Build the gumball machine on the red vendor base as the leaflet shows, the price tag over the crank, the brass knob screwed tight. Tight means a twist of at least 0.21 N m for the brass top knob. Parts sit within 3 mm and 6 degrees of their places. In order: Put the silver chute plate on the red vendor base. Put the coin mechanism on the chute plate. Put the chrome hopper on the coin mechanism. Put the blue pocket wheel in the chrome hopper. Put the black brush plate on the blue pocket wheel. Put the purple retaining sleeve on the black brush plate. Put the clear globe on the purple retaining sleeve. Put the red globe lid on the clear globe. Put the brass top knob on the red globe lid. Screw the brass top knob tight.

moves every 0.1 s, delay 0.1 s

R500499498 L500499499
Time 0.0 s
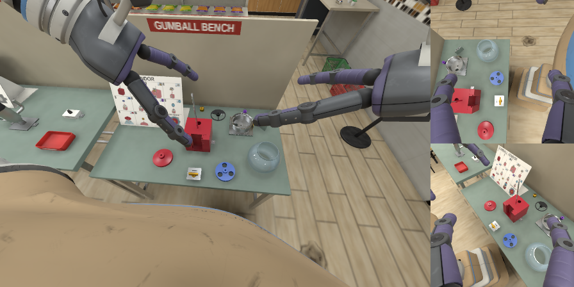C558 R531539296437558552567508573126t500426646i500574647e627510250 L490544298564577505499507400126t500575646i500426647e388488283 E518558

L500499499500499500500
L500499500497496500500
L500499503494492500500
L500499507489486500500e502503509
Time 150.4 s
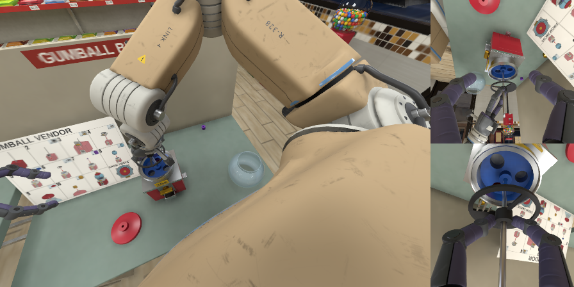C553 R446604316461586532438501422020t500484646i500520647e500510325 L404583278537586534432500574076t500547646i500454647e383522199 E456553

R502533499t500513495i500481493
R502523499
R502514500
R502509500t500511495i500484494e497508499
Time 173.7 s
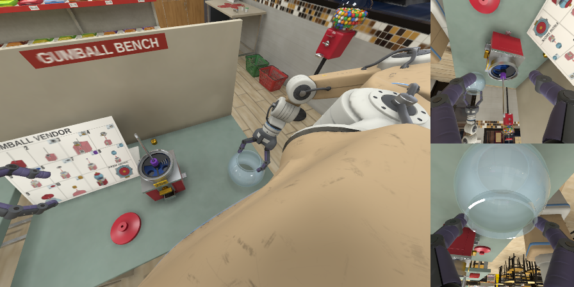C554 R538629325466591475561500421093t500443646i500553647e607542327 L403583278537586534432500574076t500547646i500454647e382521199 E456553

R501479499
R500486499
R500494499500499499500
hold
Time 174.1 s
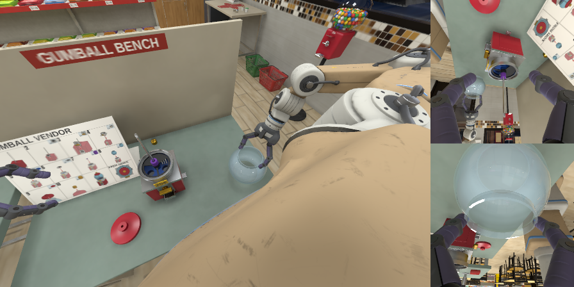C553 R538623326467591475561500421093t500443646i500553647e609541325 L403583278537586534432500574076t500547646i500454647e382521199 E456553

hold
R490493501500501500500
R479487503500502501500
R469480506500503501500
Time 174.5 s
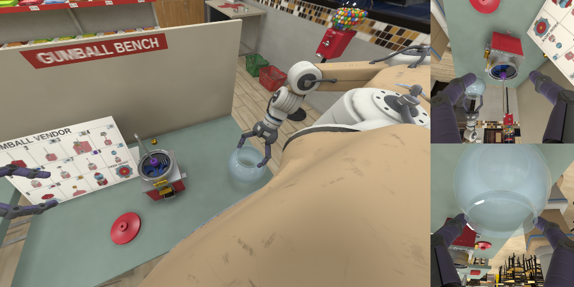C554 R535621326467591475560500420093t500443646i500553647e607541327 L403583278537587534432500574076t500547646i500454647e382521199 E456553

R463474507500504500500
R459468506500505500500
R459464503500505501500
R461460500500505501500e469481521
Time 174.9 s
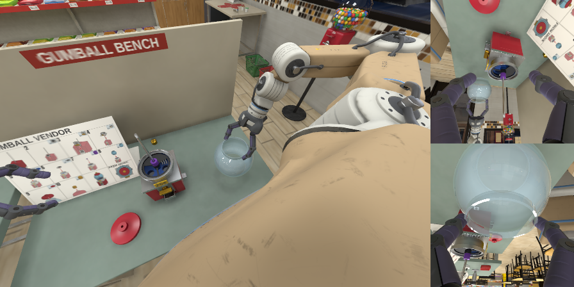C554 R519610329465591477555500417093t500443646i500553647e598538337 L403583278537587534432500574076t500547646i500454647e382521199 E456553

R464459498500505501500
R466457497500505501500
R468456495500505501500
R470454493500505501500
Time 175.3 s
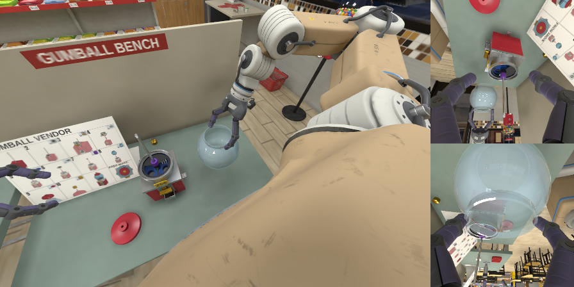C554 R503593329463591480549500413093t500443646i500553647e585530345 L403583278537587534432500574076t500547646i500454647e382522199 E456553

R470452491500505501500
R472454490499505500500
R471452489499505500500e470467500
R472453488500504501500
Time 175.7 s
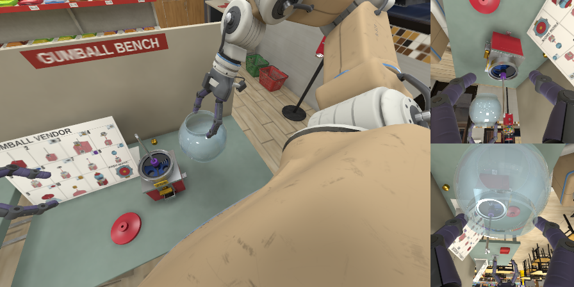C554 R491573326461590482542500409093t500443646i500553647e573518348 L403583278537586534432500574076t500547646i500454647e382522199 E456553

R473453487
R472453487500501501500
R471455487e472465485
R469456487e471464481
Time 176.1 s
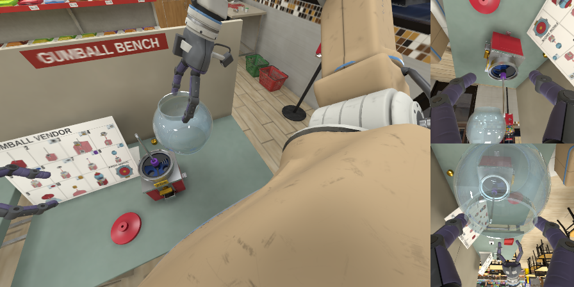C554 R479554321460590484539500408093t500443646i500553647e560504346 L404583278537586534432500574076t500547646i500454647e382521199 E456553

R466458487e468468480
R461464487500500501500e464470476
R457473490e462476475
R452486496e457486479
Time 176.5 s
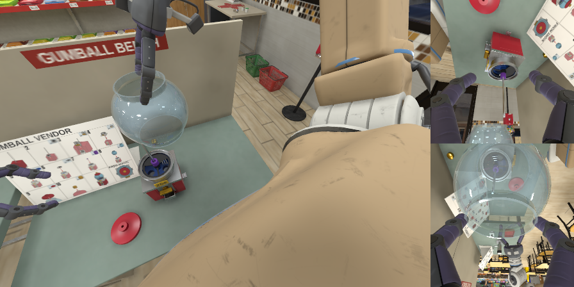C554 R463538316460590483539500408093t500443646i500553647e547489336 L404583278537586534432500574076t500547646i500454647e382521199 E456553

R452501501
R467521502
R487538501
R499545501
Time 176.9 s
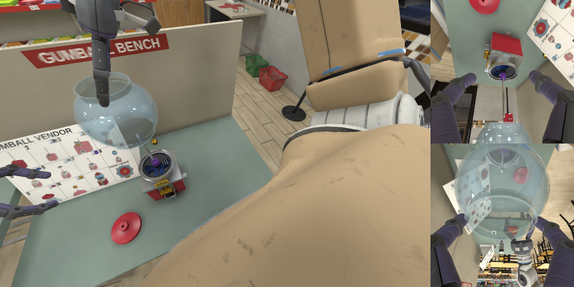C553 R446542316461590483539500408093t500443646i500553647e531487330 L404584278537586534432500574076t500547646i500454647e383522199 E456553

R503549501
R503549500
R502549499500500501500
R502547499
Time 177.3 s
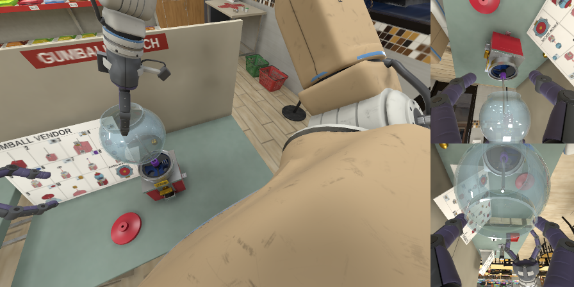C554 R446564316460590484539501408093t500443646i500553647e529498338 L404583278537586534432500574076t500547646i500454647e382522199 E456553

R502544499
R502536499
R502527499
R502513499
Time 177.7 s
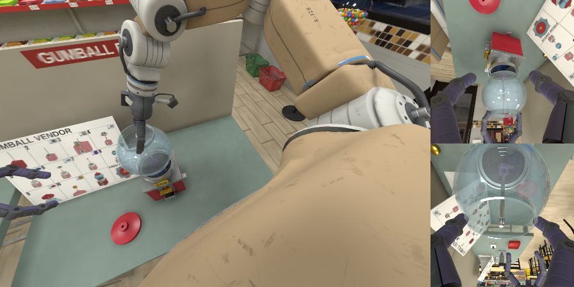C554 R446582316459590484539501408093t500443646i500553647e526509343 L404583278537586534432500574076t500547646i500454647e382522199 E456553

hold
hold
hold
hold
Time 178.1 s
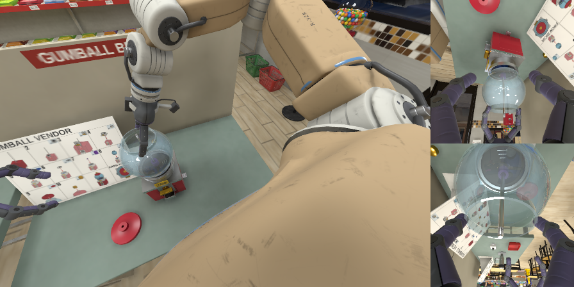C554 R446584316459590484539501408093t500443646i500553647e526511344 L404583278537586534432500574076t500547646i500454647e382522199 E456553

hold
R502498500
hold
R502498500
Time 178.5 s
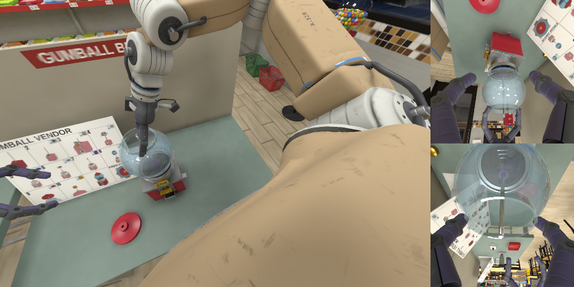C554 R446584316459590484539501408093t500443646i500553647e526511344 L404583278537586534432500574076t500547646i500454647e382522199 E456553

hold
hold
R502502499
R502506499
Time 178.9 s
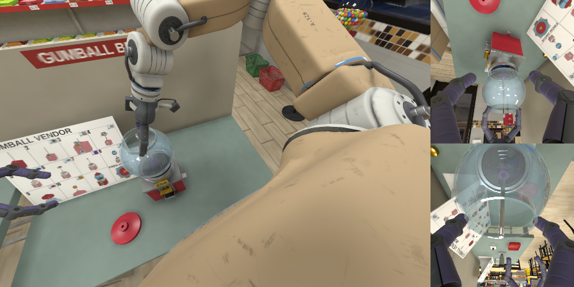C554 R446584316459590484539501408093t500443646i500553647e526511344 L404583278537586534432500574076t500547646i500454647e382522199 E456553

R502508499
R502508499
R502507499
R501506499
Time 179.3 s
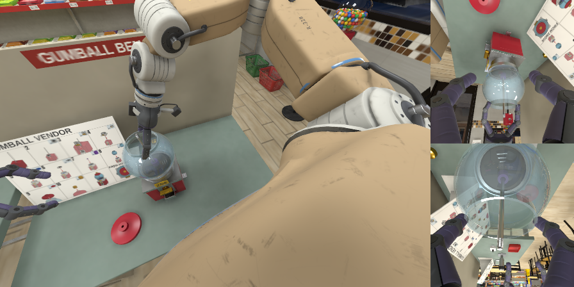C554 R446588316459590484539501408093t500443646i500553647e526513345 L404583278537586534432500574076t500547646i500454647e382522199 E456553

R501503499
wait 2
R501501499t500511501i500484500
Rt500500501i500500501
Rt500498500i500502500
Rt500496500i500504500
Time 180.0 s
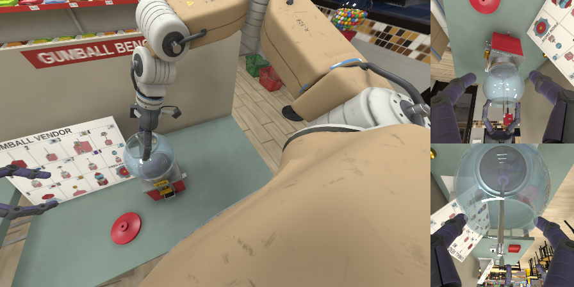C554 R446590316459590484539501408096t500441646i500554647e525514346 L404583278537586534432500574076t500547646i500454647e382522199 E456553

Rt500490499i500511500
Ri500512500
R502498499t500496500i500508500
Rt500501500
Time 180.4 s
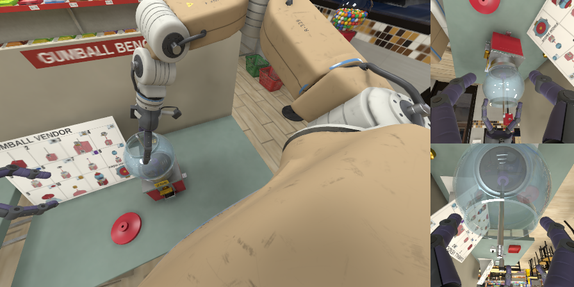C554 R446590316459590484539501408116t500432646i500565647e525515346 L404584278537586534432500574076t500547646i500454647e382522199 E456553

Ri500499500
hold
R505494501
R513484504
R518477506
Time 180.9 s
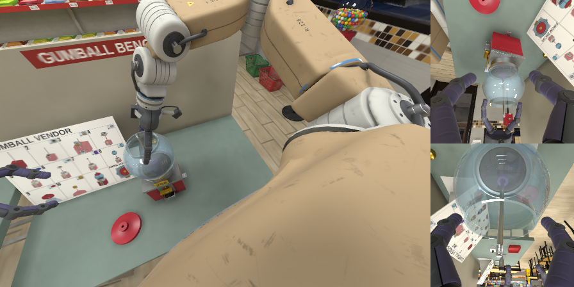C554 R447589316459590484539501408114t500434646i500565647e526514346 L404584278537586534432500574076t500547646i500454647e383522199 E456553

R519477506
R514483504500500499500
R507492502
hold
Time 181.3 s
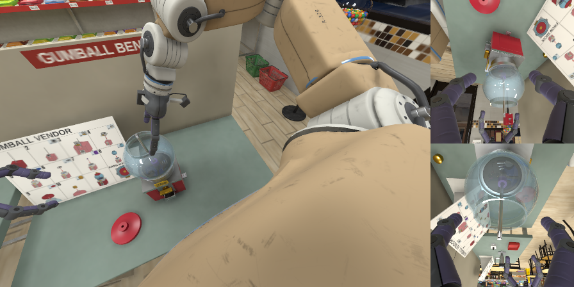C554 R453581319459590484539501408114t500434646i500565647e534510347 L404583278537586534432500574076t500547646i500454647e382522199 E456553

hold
hold
hold
E502500
E518500
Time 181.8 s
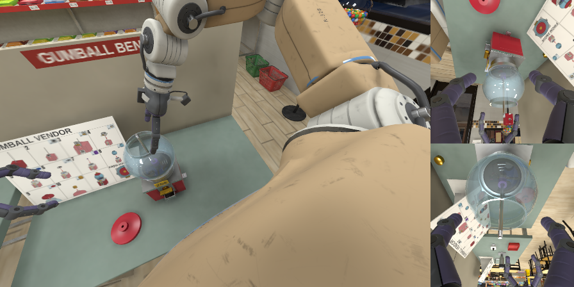C554 R454581319460590484539501408114t500434646i500565647e534510347 L404584278537586534432500574076t500547646i500454647e382522199 E456553

E546501
E581502
E611503
E628503
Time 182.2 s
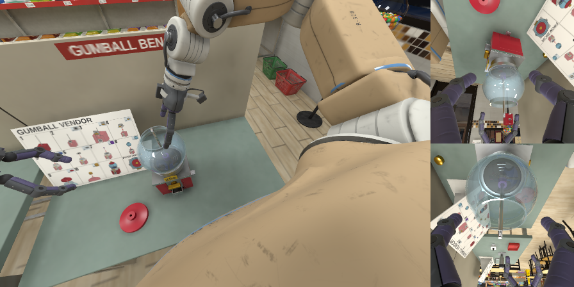C554 R468581326458590490524501403114t500434646i500565647e552510340 L412583293542586527445500583076t500547646i500454647e379522218 E465553

E631504
E618503
E590503
E554501
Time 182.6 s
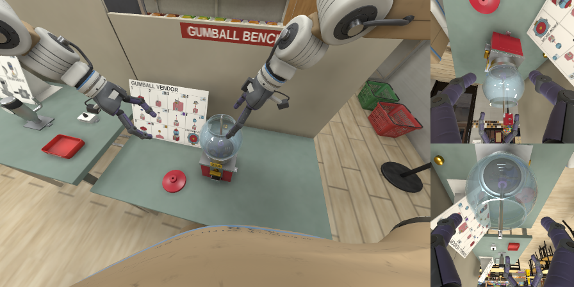C555 R522580330459590513470501405114t500434646i500565647e601509299 L457583331550586502496500600076t500547646i500454647e390521284 E496554

hold
hold
hold
hold
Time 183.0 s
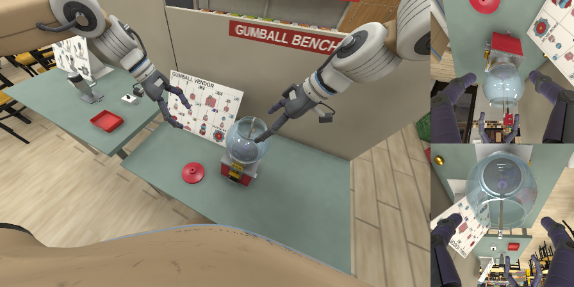C555 R540580324462590521453501412114t500434646i500565647e612509280 L476583337550586492514500599076t500547646i500454647e401521304 E506554

hold
hold
R512498492501500500500t500507501i500493500e511499491 L498510494500496501500t500493500i500507500
R525497485501500501500t500512501i500489500e524501481 L495522490500492501500t500488500i500512500
R537498478501500502500t500511500i500489500e534507471 L493532485501489500500t500488500i500512500
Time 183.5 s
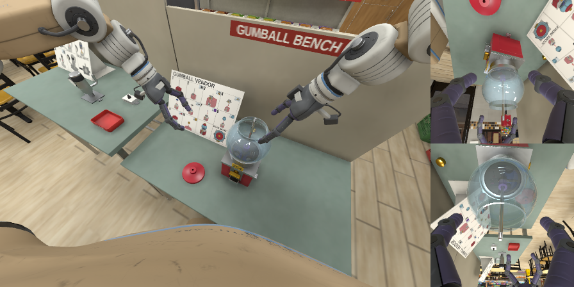C555 R544580322462590522453501412108t500437646i500561647e614509277 L476586336549587494511501599070t500543646i500457647e401522303 E506554

R544500475501500502500t500507500i500489500e539512464 L491539482501486500500t500497500i500505500
R549502473501500502500t500504500i500491500e539516458 L490544480500484500500t500497500i500504500
R549503473500500502500t500504500i500496500e535518455 L489544480500484500500t500495499i500507499
R547505474500500502500t500506500i500496500 L489546480500484500500t500499500i500501500
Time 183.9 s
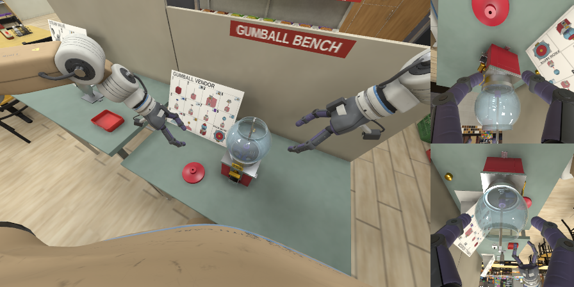C555 R562581313459588524452501412085t500447646i500549647e630514262 L472604330549587505490500599053t500535646i500466647e391533300 E506554

R544505476500500502500t500498500i500495500 L491546481500484500500t500495499i500508499
R536504480500499501500t500504500i500485499 L492546482500484501500t500501500i500498500
R526502485t500502500i500499500 L493546484501484501500
R513500492500500500500t500504500i500498500 L495545487501485500500
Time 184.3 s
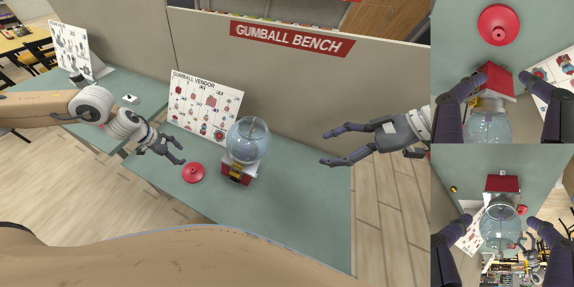C555 R579582304456586524453501412073t500451646i500540646e641523243 L468624323546587516466500594045t500532645i500470646e386546296 E506554

Ri500507500 L496543489501486500500
L498535491501488500500e504521496
L499523494501492500500e505514498
R500499499 L500511497500496500500
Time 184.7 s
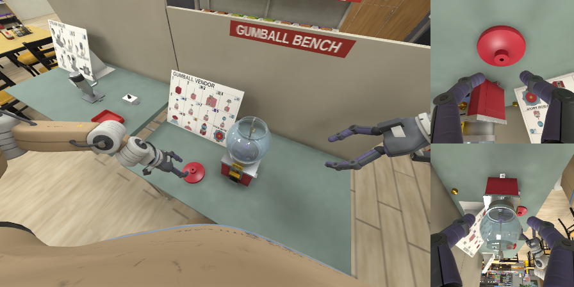C555 R582583303456586524453501412076t500453646i500545647e642525240 L467641319542587525449500586049t500533646i500467646e386557293 E506554

hold
L499499499
L499499499
hold
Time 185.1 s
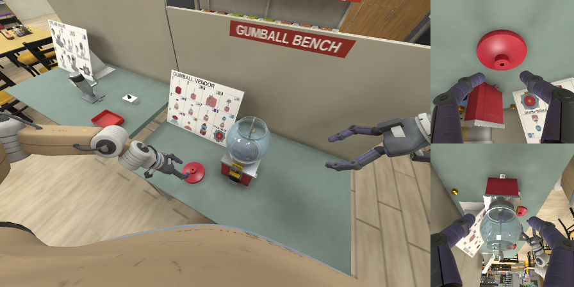C555 R582583303456586524453500412076t500453646i500546646e642525240 L467643319541588526447500585049t500533646i500467646e387559293 E506554

hold
hold
L500498500
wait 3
L505510502
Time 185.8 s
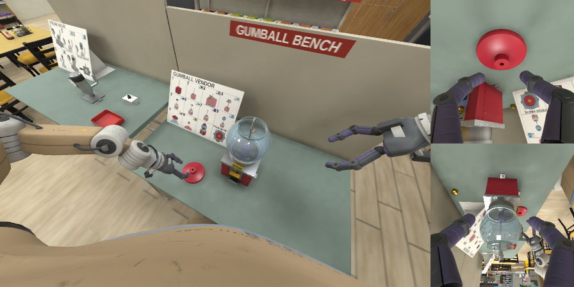C555 R582583303456586524453500412076t500453646i500546646e642525240 L467643319541588526447500585049t500533646i500467646e387559293 E506554

L510520505
L511523506
L510522505
L509520505
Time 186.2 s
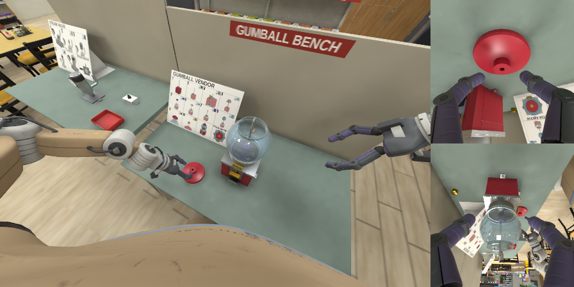C555 R582583303456586524453500412076t500453646i500546646e642525240 L471650321541588525447500585049t500533646i500467646e391564294 E506554

L508517504
L505509502
hold
hold
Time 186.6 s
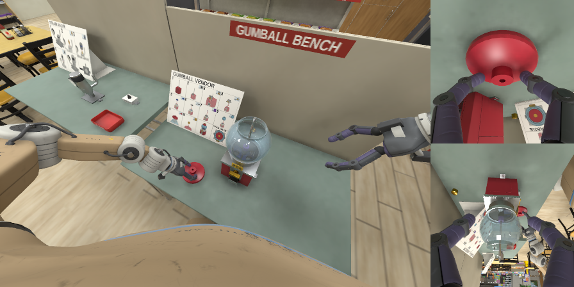C555 R582583303456586524453500412076t500453646i500546646e642525240 L474657323541588525447500585049t500533646i500467646e396569295 E506554

Lt500496500i500504500
L499499499
Lt500496500i500504500
Lt500496500i500504500
Lt500496500i500504500
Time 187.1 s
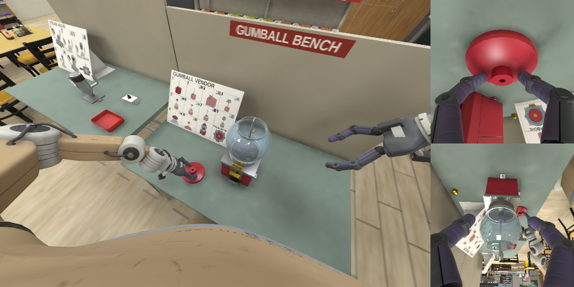C555 R582583303456586524453500412076t500453646i500546646e642525240 L474657323541588526447500585042t500530646i500471646e396569295 E506554

Lt500496500i500504500
Lt500496500i500504500
Lt500496500i500504500
Lt500496500i500504500
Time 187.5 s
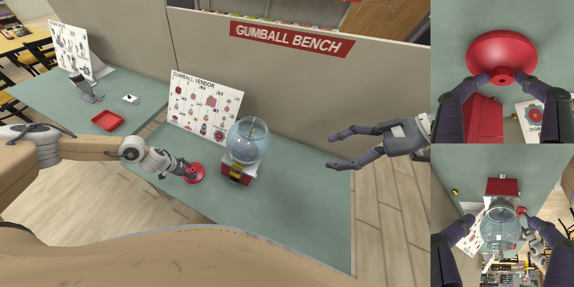C555 R582583303456586524453500412076t500453646i500546646e642525240 L474657323541588526447500585033t500525646i500475646e396569295 E506554

Lt500496500i500504500
Lt500501500i500504500
Lt500495499i500507498
Lt500489496i500516494
Lt500483494i500523491
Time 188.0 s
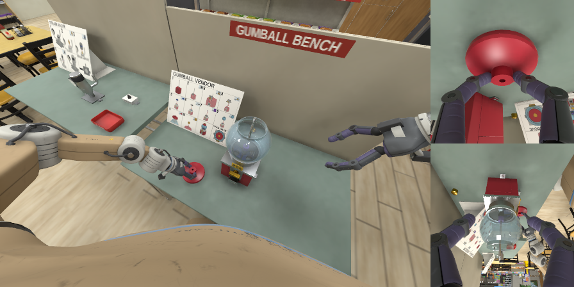C555 R582583303456586524453500412076t500453646i500546646e642525240 L474657323541588526447500585027t500522646i500479646e396569295 E506554

L499497499
L499489499t500484494i500523491
L500480500
L499477500
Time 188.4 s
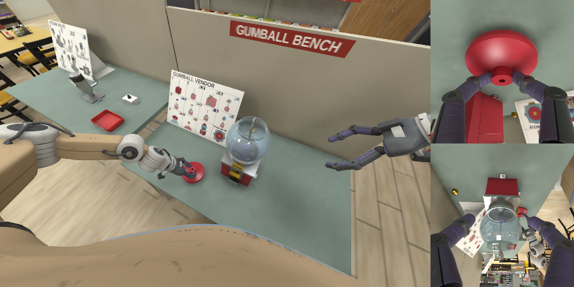C555 R582583303456586524453500412076t500453646i500546646e642525240 L474655323541588526447500585025t500521645i500480646e396568295 E506554

L499480499
L500487499
hold
hold
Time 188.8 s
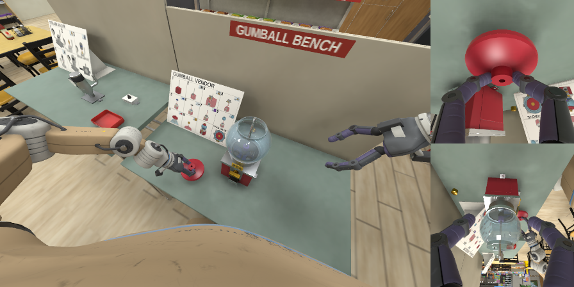C555 R582583303456586524453500412076t500453646i500546646e642525240 L474648323541588526447500585025t500521645i500480646e394564296 E506554

hold
L499488500
L499475499
L501463499e498478508
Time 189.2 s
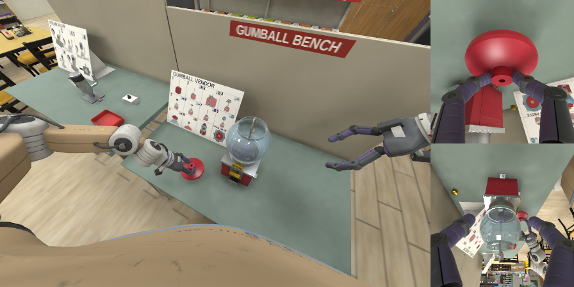C555 R582583303456586524453500412076t500453646i500546646e642525240 L474645323541587526447500585025t500521645i500480646e394563296 E506554

L503455500e501472511
L504451500e503468512
L506449499
L509447500500501500500
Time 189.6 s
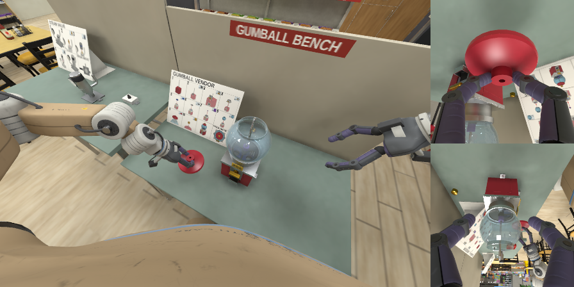C555 R582583303456586524453500412076t500453646i500546646e642525240 L475626323541587526447500585024t500521645i500480646e393552300 E506554

L511447500
L513448501500503500500
L515449501500504500500
L518450501499505500500
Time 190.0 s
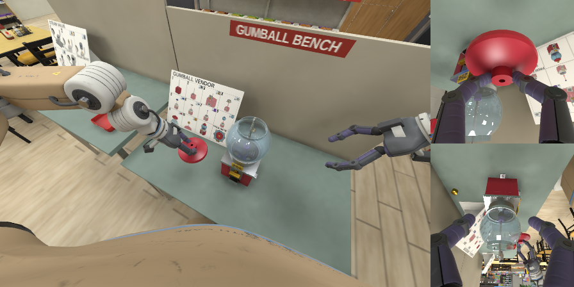C555 R582583303456586524453500412076t500453646i500546646e642525240 L481605324542587525450499587024t500521645i500480646e397538304 E506554

L521450501499505500500e520465506
L524453501500505500500e523467505
L528455502500505500500e526469504
L531457502500505500500
